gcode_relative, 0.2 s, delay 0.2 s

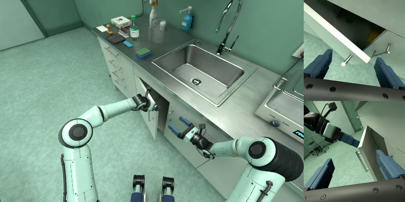R 398 -113 779, 69 72 -8, 69 -68 -25, 94. L 528 38 761, 51 -28 -81, -48 -88 0, 94. Camera 36 5 1448, 61 4 -79, 7 -100 0

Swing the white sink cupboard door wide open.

T2 G91 G1 X-1.4 Y6.6 Z-5.1 A0.0 B0.2 C-0.5 S94.0
